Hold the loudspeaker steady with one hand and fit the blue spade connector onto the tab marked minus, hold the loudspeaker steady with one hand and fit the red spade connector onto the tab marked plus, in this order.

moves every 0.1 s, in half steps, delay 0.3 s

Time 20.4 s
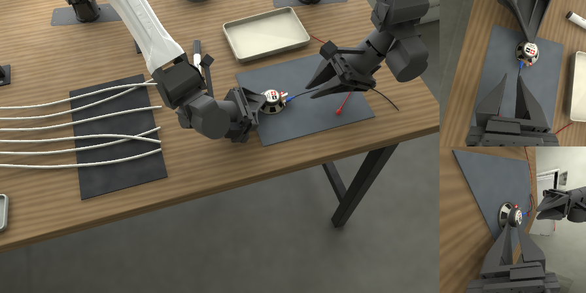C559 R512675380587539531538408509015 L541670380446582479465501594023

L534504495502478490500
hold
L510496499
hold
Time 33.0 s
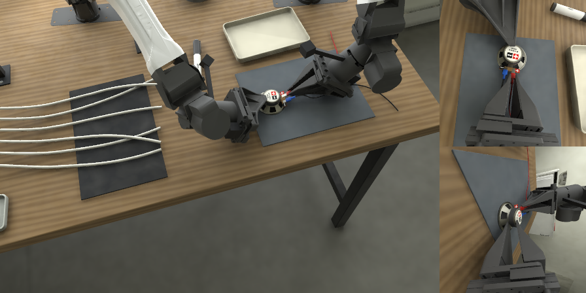C559 R512675380587539532538408508015 L529677387436575487487506599008

R534664607508486540500 L412532541517522514500
R534672615506486541500 L405534545517524514500
R536690629508484545500 L396536551517526517500
R536698635508482548500 L395534552518526519500
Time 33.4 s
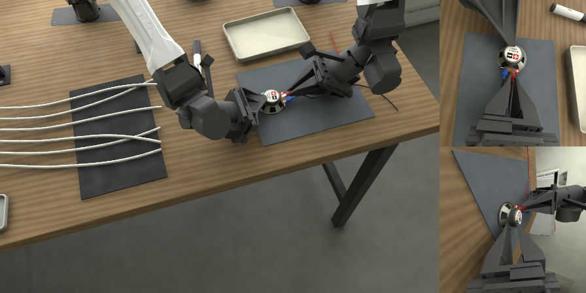C559 R513676381586539532538408508015 L528677387435575488487505599008

R530660605507486538500 L423526541515520513500
R520618564505494528500 L453520526510512507500
R507588533504500521500 L480512514506506503500
R494568506503504517500 L500504503503500497500
R487570498501508521500 L511498497499498496500
R482576495 L518492493497498494500
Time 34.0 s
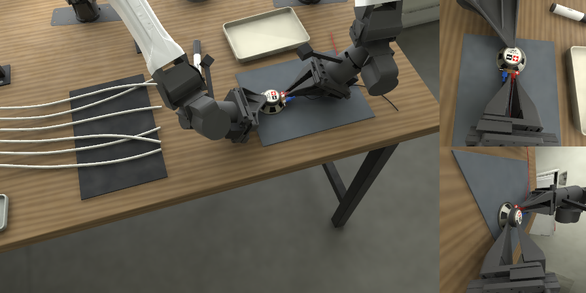C559 R512675381586539532538408508015 L527678387435575488488505599008

R482578495501508524500 L518490493
hold
L513492493496498496500
R483576500503508523500
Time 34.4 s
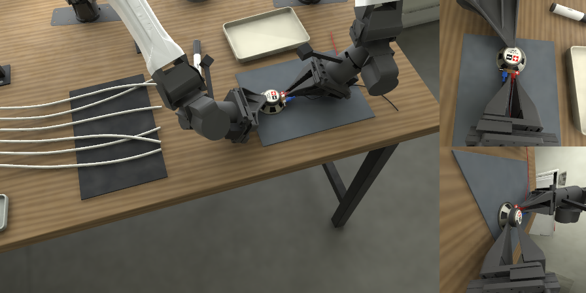C559 R512675380587538532538408508015 L529677387436576488487505599008

hold
R484578504
R484578504
L511492495497498497510
R483578500 L507494496499498499506
R484576498504508521500 L504496496499500499500
L504490496496500499500
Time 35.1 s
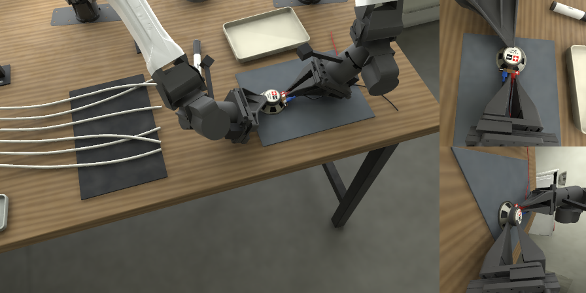C559 R512675379587538531538408509015 L529677386437576488488505599008

L509480494
L516460496496500499500
R484570501504506521507 L523442500
R487532498503504511500 L534428509494500497500
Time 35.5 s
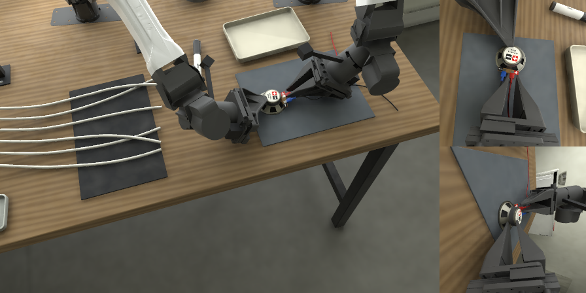C559 R512675379587538531537408509015 L529677387436576488487505599014

R486492494499502501500 L541424522494500497526
R476468490499502499500 L541430527
R462442487499502499518 L534442529497500497500
R451420484 L522460520
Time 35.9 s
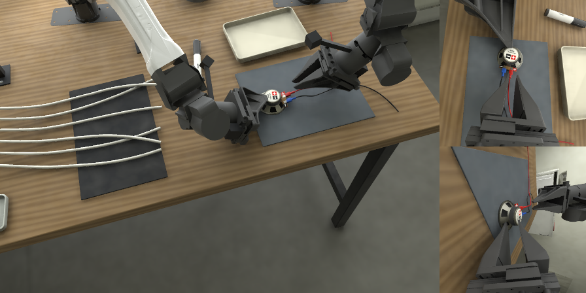C559 R512675378587538531537408509022 L533669388437576488487505599014

R449410482 L514474512
R459424484493500493500 L510486504
R473444487
hold
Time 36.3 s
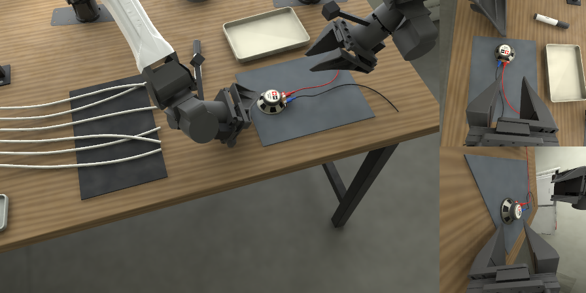C559 R505670377587539530539408507040 L539658393437577488487506599040

hold
R497480497 L504492499
hold
hold
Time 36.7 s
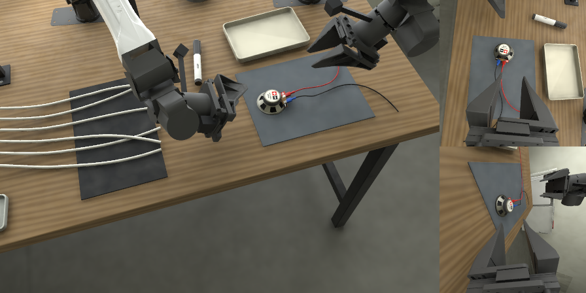C559 R500662375588538530537408508040 L540658394437577488487506599040

hold
hold
hold
hold
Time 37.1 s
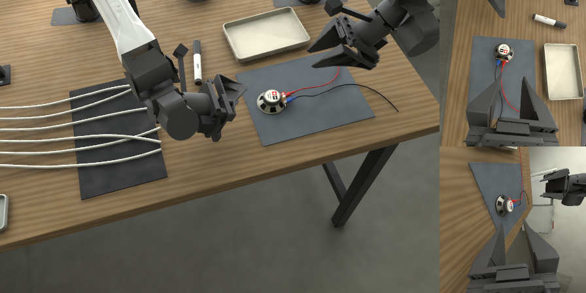C559 R500662375588538530537408508040 L540658394437577488487506599040

hold
hold
hold
hold
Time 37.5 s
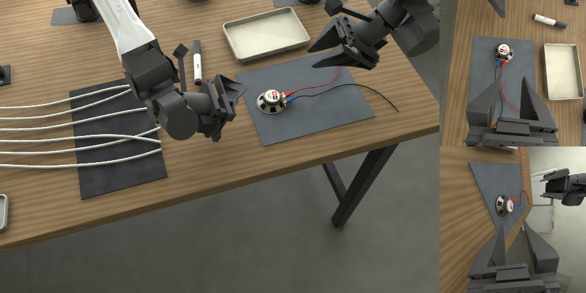C559 R500662375588538530537408508040 L540658394437577488487506599040

done
